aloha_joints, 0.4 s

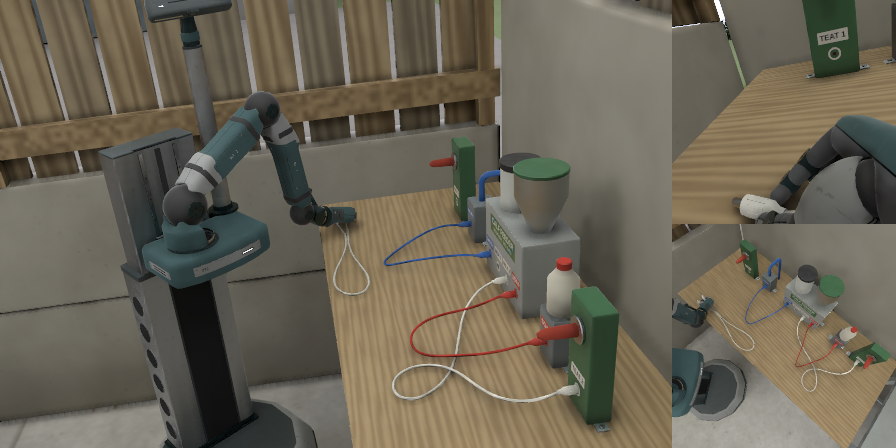R joints -92 51 121 -54 67, 5 580 834, -57 57 -59, 71 70 0, 2, tips 16 35 124, 16 60 125, 7 44 67. Torso joints 624. Base. Camera 1619 -731 1780, -71 56 -42, 65 75 -11
[-1.602, 0.895, 2.106, -0.941, 1.162, 0.02, 0.016, 0.035, 0.124, 0.016, 0.060, 0.125, 0.007, 0.044, 0.067, 0.624, 0.000, 0.000, 0.000]

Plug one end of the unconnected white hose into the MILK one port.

[-1.601, 0.773, 2.158, -0.871, 1.161, 0.00, 0.017, 0.046, 0.121, 0.017, 0.050, 0.122, 0.007, 0.044, 0.063, 0.624, 0.000, 0.000, 0.000]
